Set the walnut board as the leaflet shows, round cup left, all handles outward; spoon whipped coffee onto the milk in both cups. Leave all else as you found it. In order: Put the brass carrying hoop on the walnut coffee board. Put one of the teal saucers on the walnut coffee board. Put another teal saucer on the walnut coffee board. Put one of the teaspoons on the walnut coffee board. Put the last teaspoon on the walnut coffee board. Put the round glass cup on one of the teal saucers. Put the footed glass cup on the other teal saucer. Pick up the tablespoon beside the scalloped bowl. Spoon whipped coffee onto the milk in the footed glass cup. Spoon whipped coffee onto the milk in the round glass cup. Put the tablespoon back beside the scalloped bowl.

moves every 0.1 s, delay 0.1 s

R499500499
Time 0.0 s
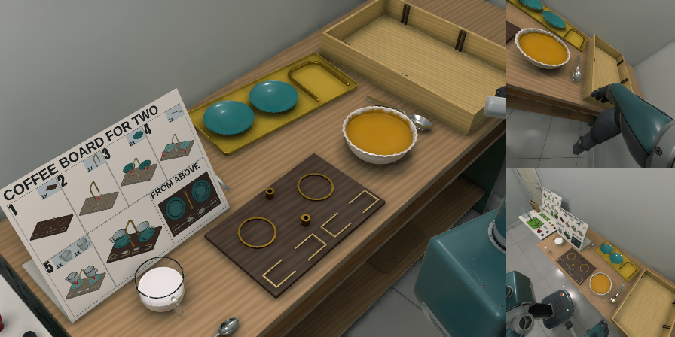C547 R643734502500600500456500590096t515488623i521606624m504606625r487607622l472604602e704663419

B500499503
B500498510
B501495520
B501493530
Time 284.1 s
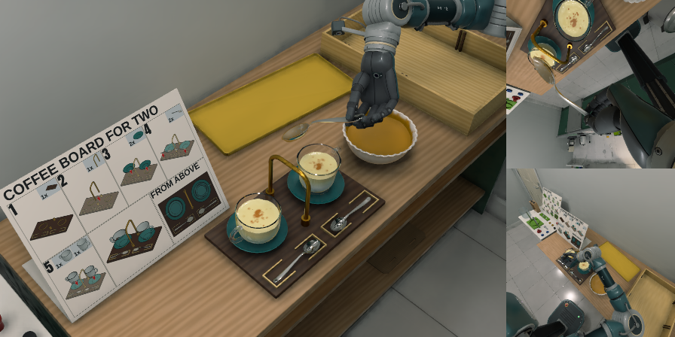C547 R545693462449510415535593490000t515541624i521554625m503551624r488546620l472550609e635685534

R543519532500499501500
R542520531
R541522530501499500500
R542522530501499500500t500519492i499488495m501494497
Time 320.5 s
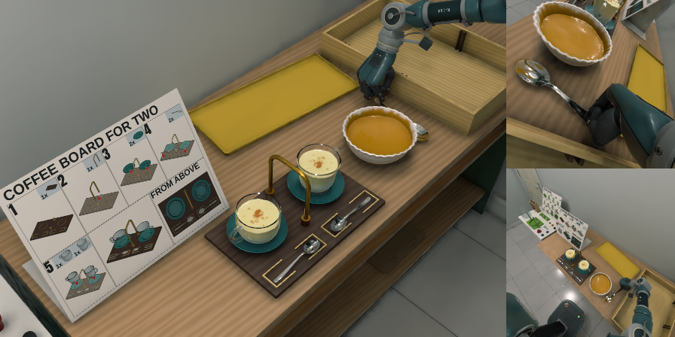C547 R582769565521598505424520438000t521543580i518544623m506544574r490540566l478539560e647682537

R497501490i498508503
R497501490i498509503
R498501491i498510503
Ri498511503
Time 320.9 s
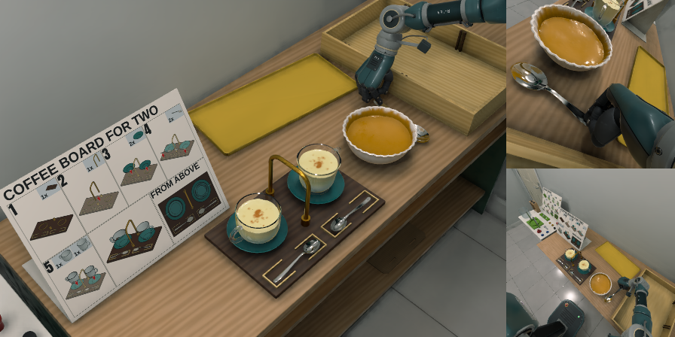C547 R580769562521598505424520438000t521544580i518544623m506544574r490540566l478539560e648681537

Ri498512503
Ri498509502
hold
hold
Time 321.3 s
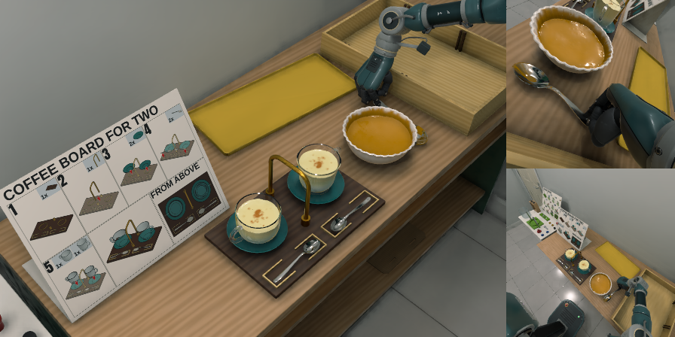C547 R580769561521598505424520438000t521544580i517549625m506544574r490540566l478539560e648681537

R501496499
R501490499
R501479498
R501469498i500499500
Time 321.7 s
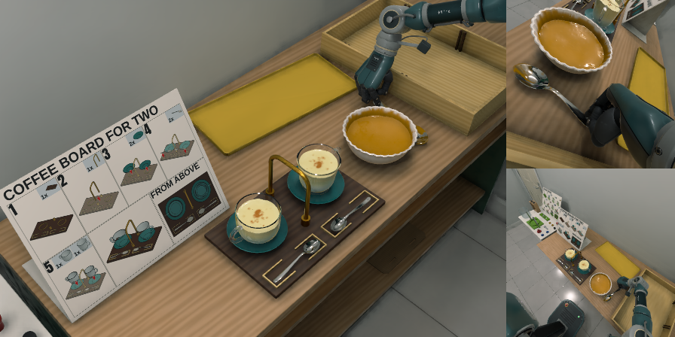C547 R580768561521598505424520438000t521544580i517551626m506544574r490540566l478539560e649681537

R500458498i501497499
R500452498
R500449498i500498499
R500449498
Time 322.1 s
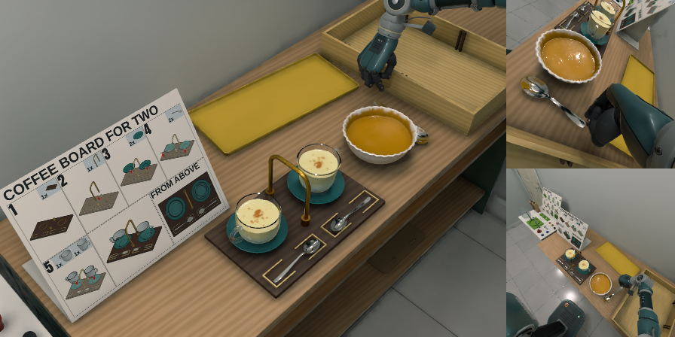C547 R580752560521598505424520438000t521544580i517549625m506544574r490540566l478539560e654673539

R500452498
R500457498
R500467499
R500477499
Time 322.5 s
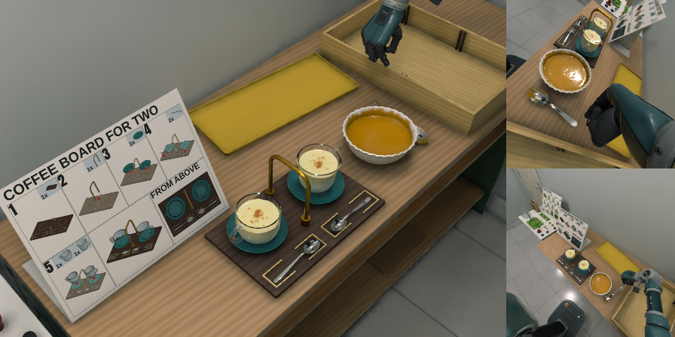C547 R580733560521598505424520438000t521544580i517548624m506544574r490540566l478539560e658665540

R500489498
R500496498
hold
hold
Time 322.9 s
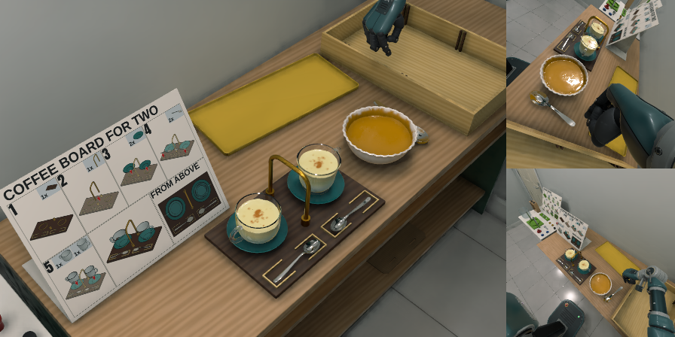C547 R580727560521598505424520438000t521544580i517548624m506544574r490540566l478539560e659663540

Rt500500502i500503501m500500501
Rt499498517i499517504m500501511r500499505l500499501
Rt497481538i500532505m499511533r499501524l501497514
Rt495458541i503549500m498541547r498527550l499510539
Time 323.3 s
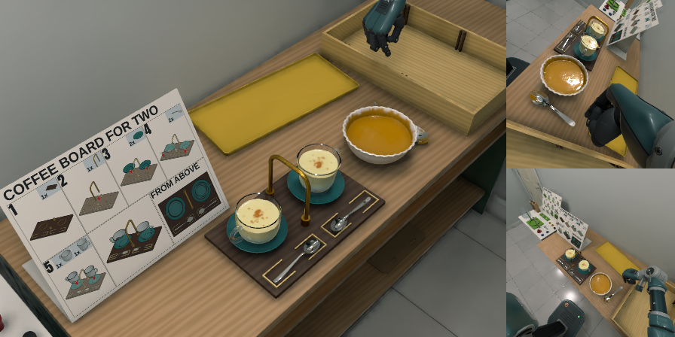C547 R580727560521598505424520438000t521544585i517552626m506544577r490540567l478539560e659663540

Rt495448526i504537498m498554539r497554550l495543547
Rt497463508i504526495m499545518r498564529l493565528
Rt499481498i502511497m500524502l496554505
Rt500493498m500513499r500517498l500523495
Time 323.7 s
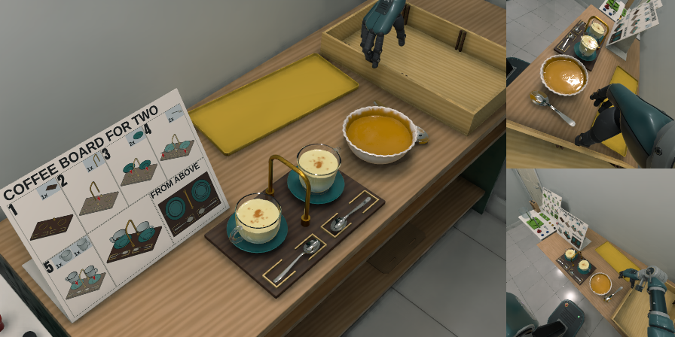C547 R580727560521598505424520438078t516500626i520598627m504587625r488575622l475561607e659663540

Rr500506499l500509496
Rl500505497
Rl499506497
hold
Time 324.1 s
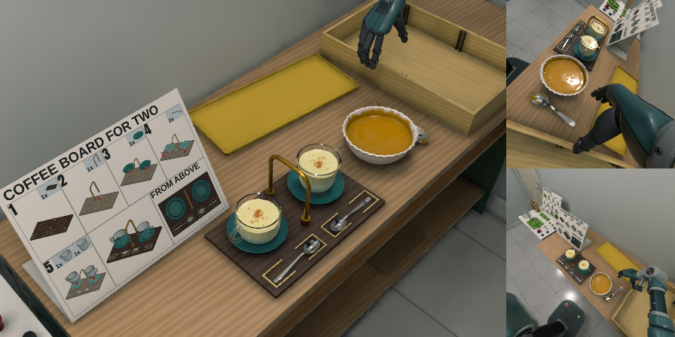C547 R580727560521598505424520438096t515488623i521606624m504606625r487606622l473601604e659663540

hold
hold
hold
hold
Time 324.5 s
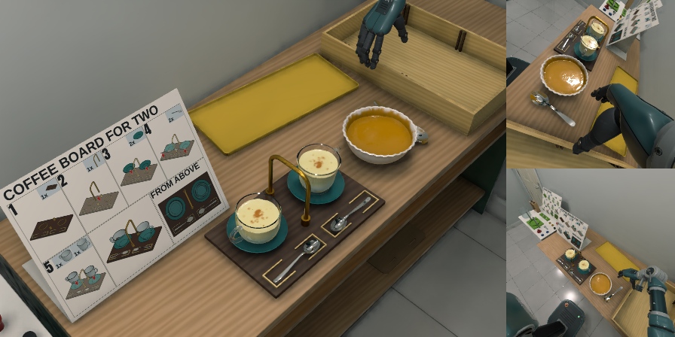C547 R580727560521598505424520438096t515488623i521606624m504606625r487607622l472604602e659663540

hold
hold
hold
hold
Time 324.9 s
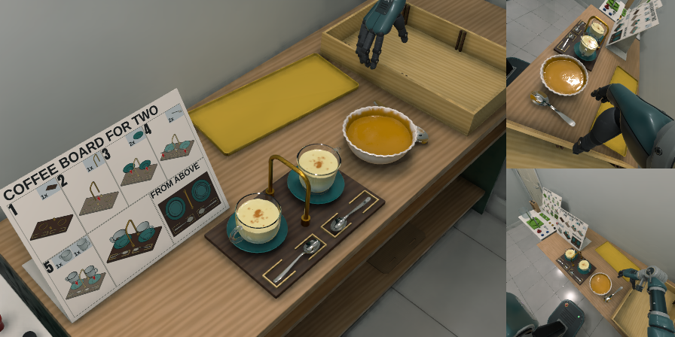C547 R580727560521598505424520438096t515488623i521606624m504606625r487607622l472604602e659663540

hold
hold
hold
hold
